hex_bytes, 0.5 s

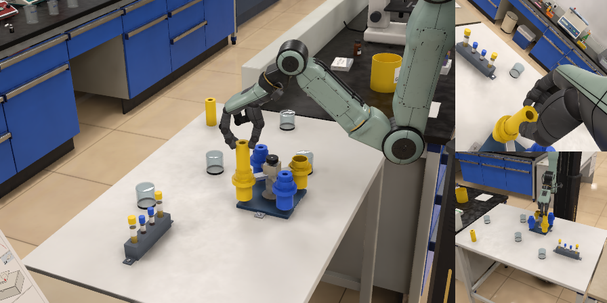R 15 727 1450, 0 100 0, -95 0 32, 27, tips 19 33 148, 31 79 150, 8 79 150, -13 51 67. Base. Camera 1755, -1 46 89, 100 3 0

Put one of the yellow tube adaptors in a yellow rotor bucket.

7EB7F9A1F800800800E52800800800800800800800800800800800800800800800
